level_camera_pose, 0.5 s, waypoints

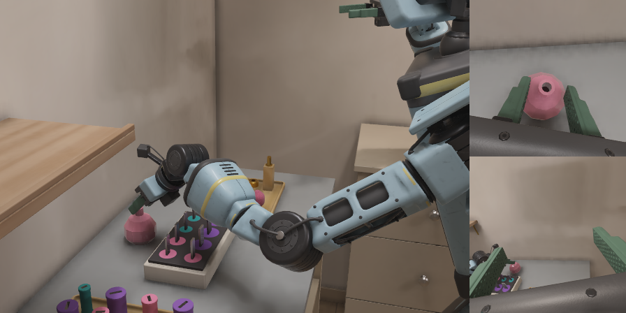R 312 149 1472, -100 7 -2, -2 0 100, 110. L -221 562 1113, -58 71 39, 57 1 82, 44. Base. Camera 660, 0 37 93, 100 0 0
R578537618400507498498500600110 L445641528442571539557501582044 B500500500

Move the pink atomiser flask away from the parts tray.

L443643529442571539556501583044
